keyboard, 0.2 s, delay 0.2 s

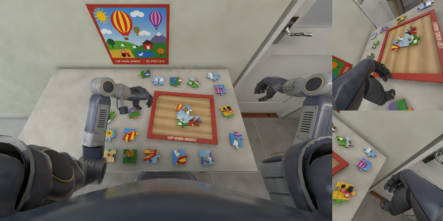R 433 501 345, 0 100 0, 0 0 100, 27, tips 15 26 124, 21 68 126, 4 68 125, -12 69 122, -28 70 109. L -111 567 326, 2 100 -1, -87 1 -48, 27, tips 15 -26 124, 24 -68 126, 6 -68 126, -10 -40 66, -22 -39 59. Base. Head 0 62. Camera 636, 0 88 47, 100 0 0

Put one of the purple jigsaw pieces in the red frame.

R> x1 L> a19 f13 s1 x1
